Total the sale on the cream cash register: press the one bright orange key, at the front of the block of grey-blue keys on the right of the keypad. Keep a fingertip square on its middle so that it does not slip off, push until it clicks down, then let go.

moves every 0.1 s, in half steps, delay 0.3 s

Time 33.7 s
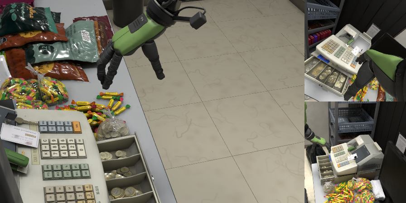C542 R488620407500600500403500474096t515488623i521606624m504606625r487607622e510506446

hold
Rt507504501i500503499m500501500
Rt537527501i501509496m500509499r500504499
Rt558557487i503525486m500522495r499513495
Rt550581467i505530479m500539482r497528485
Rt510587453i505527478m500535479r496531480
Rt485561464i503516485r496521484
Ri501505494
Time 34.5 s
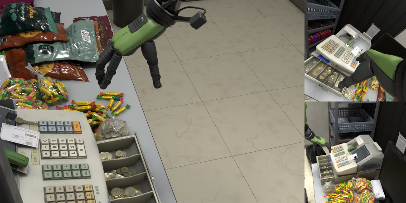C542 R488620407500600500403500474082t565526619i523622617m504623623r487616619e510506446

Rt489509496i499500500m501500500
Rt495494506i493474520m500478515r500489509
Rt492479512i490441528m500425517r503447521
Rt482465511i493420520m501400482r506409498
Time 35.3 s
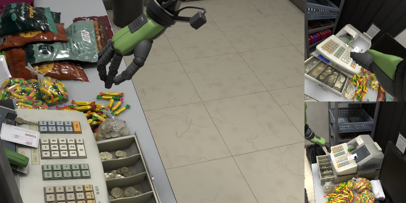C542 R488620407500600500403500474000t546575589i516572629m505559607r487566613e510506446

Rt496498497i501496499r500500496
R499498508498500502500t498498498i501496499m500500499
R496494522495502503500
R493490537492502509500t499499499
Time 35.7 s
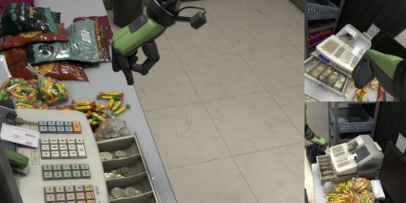C542 R488620407500600500403500474000t523546583i517552626m506543575r490540568e510506446

R493492550490502512500
R493496552487502516500
R492502545487502518500
R489508539489504518500
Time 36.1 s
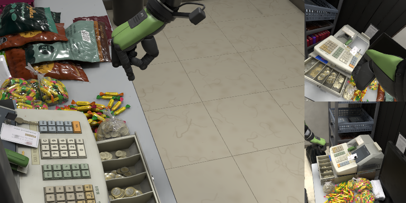C542 R487619412496600496403495475000t521544581i518549625m506544574r490540566e520513466

R489514530488504520500
R488520524488504520500
R487526518490506523500
R484530511490508523500
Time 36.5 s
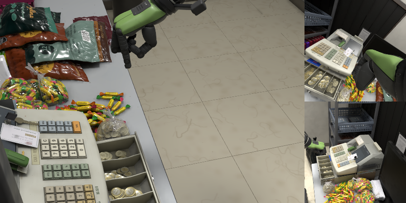C542 R485619421485598488404483478000t521544581i518548625m506544574r490540566e538530485

R480536500490508523500
R471542491492508523500
R463550479494510523500
R455554468496510522500
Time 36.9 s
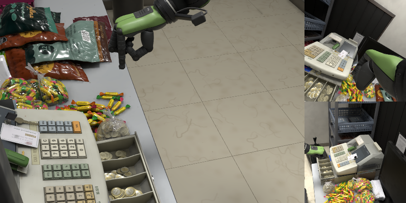C542 R481625425468593481408465485000t521544581i518548625m506544574r490540566e568570490

R447558454497510518500
R444556448498508514500
R445552446498506510500
R453544455499504506500
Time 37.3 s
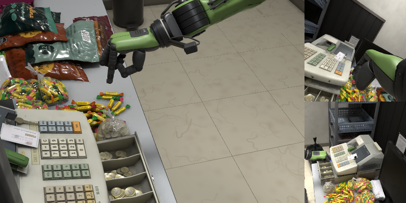C542 R472635420453586480413450492000t521544581i518548625m506544574r490540566e579604467

R465536466499502504500
R477524478
R488514488
R495508495
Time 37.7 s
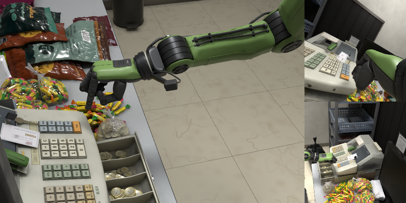C542 R461645410447582481417445496000t521544581i518548625m506544574r490540566e575618446

hold
hold
R500500500
R496510499502500500500
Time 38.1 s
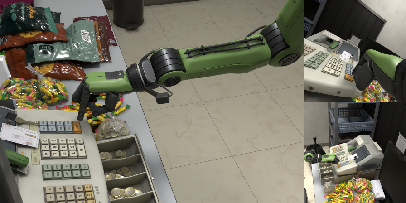C542 R459648407446582481417444496000t521544581i518548625m506544574r490540566e574619442

R492518499
R492522497
R494522497
R496520499
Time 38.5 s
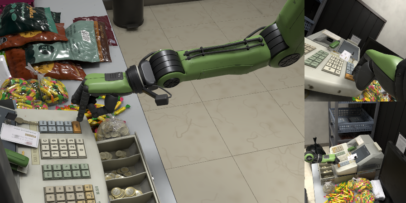C542 R458650407446582482417444496000t521544581i518548625m506544574r490540566e573620441

R496514499
R496512499
R496512499
Ri499500500
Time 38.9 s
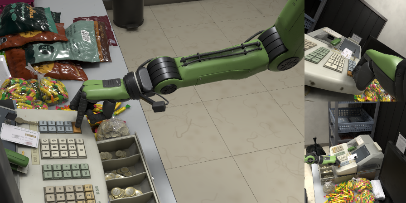C542 R457653407445582481417444496000t521544581i518548625m506544574r490540566e573621439

Ri499500500
hold
R498514502
R498510502
R504492503
R511468504500500498500
R525438508500498502500
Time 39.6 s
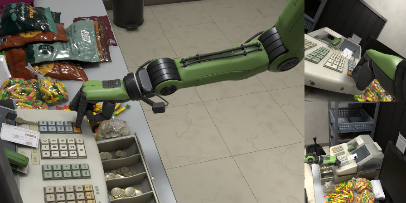C542 R457653407445581481418443496000t521544581i517547624m506544574r490540566e572621439

R540416513501494504500
R558412518504490503500
R568420520506488499500
R570438518507488493500
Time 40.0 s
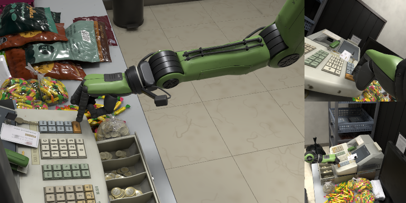C542 R460645408445581481418443495000t521544581i517548625m506544574r490540566e576617447

R564456517510490490500
R549472513510494490500
R529484507507496493500
R514494502503498496500
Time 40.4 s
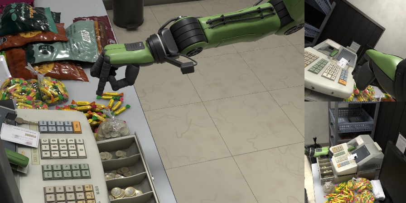C542 R474630412449584480417446486000t521544581i517548625m506544574r490540566e580603469

hold
hold
hold
hold
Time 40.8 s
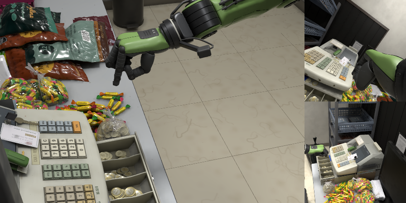C542 R479627413453587483415451481000t521544581i517548625m506544574r490540566e580597474

hold
R502500500
hold
hold
R500500500500500500500
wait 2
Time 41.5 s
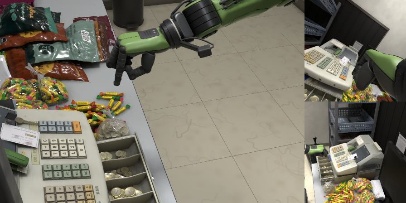C542 R480627414454587482415451481000t521544581i517548625m506544574r490540566e580597474

Rt499500507i499509502m500500504r500500501
Rt498492529i499528505m499502521r499498513
Rt495467542i500544503m498522542r498512541
Rt495449533i503547498m498555544r497544553
Rt497455515i503529497m499553528r498561540
Rt499473500i502518496m500535508r499549515
Rt500489498i503510498m500517500r500527500
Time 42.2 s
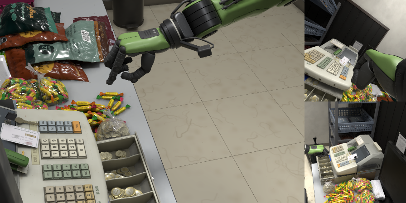C542 R480627414454587482415451481026t518526618i516580629m505554609r489543596e580597475

Rm500509499r500512498
hold
Rr500503499
hold
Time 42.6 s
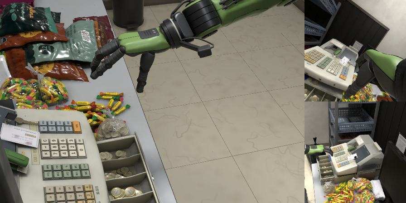C542 R480627414454587482415451481096t516489623i520604625m504603626r487602623e580597475

hold
hold
hold
hold
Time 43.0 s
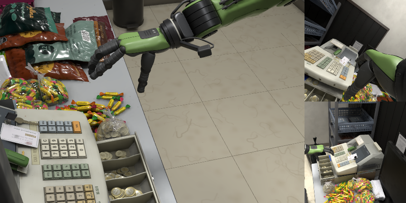C542 R480627414454587482415451481096t516488623i521604625m504606625r487607622e580597475

hold
hold
hold
hold
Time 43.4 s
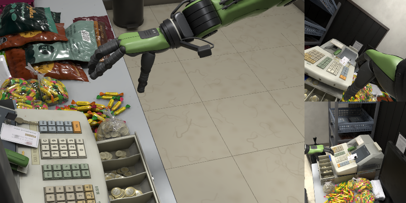C542 R480627414454587482415451481096t516488623i521604625m504606625r487607622e580597475

done
